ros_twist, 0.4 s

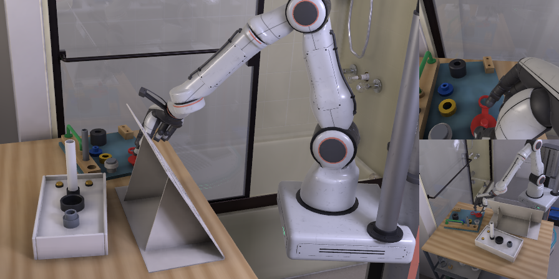R 609 -241 80, 50 2 -87, 4 -100 1, 24, tips 21 35 177, 22 98 178, 9 61 105, -14 57 93, -31 56 84. Base. Camera 402 1439 886, -1 -91 -42, -100 -1 4

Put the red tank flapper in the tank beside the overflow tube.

twist: {linear: {x: 0.000, y: 0.001, z: -0.007}, angular: {x: 0.00, y: 0.00, z: 0.00}}
gripper: {position: 0.023}
thumb: {thumb_x: 0.000, thumb_y: 0.000, thumb_z: 0.000}
index: {index_x: 0.000, index_y: 0.000, index_z: 0.000}
middle: {middle_x: 0.000, middle_y: 0.000, middle_z: 0.000}
ring: {ring_x: 0.000, ring_y: 0.000, ring_z: 0.000}
little: {little_x: 0.000, little_y: 0.000, little_z: 0.000}
cmd_vel: {linear: {x: 0.000, y: 0.000}, angular: {z: 0.000}}
